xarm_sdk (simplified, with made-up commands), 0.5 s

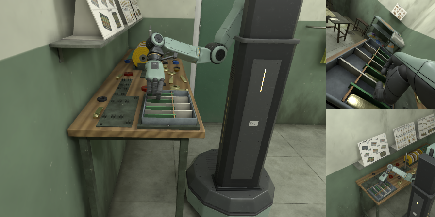R -259 491 31, -7 0 -100, -100 0 7, 16, tips 22 32 129, 23 81 130, 8 52 90, -14 48 80. Base. Camera -1164 485 407, 90 -2 -43, -1 -100 2
arm.set_servo_cartesian([-258.6, 491.0, 31.2, 176.0, 0.0, -90.3])
arm.set_gripper_position(115)
arm.move_thumb(22.2, 32.0, 128.7)
arm.move_index(22.9, 80.9, 130.3)
arm.move_middle(7.6, 52.4, 89.5)
arm.move_ring(-13.8, 48.2, 79.7)
base.move(0.0, 0.0, 0.0)

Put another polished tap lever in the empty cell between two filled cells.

arm.set_servo_cartesian([-212.7, 480.8, 50.6, 176.1, 1.3, -103.6])
arm.set_gripper_position(116)
arm.move_thumb(22.3, 32.2, 128.7)
arm.move_index(23.4, 80.8, 130.6)
arm.move_middle(7.4, 52.5, 89.8)
arm.move_ring(-13.8, 48.2, 79.9)
base.move(0.1, 0.0, 0.0)
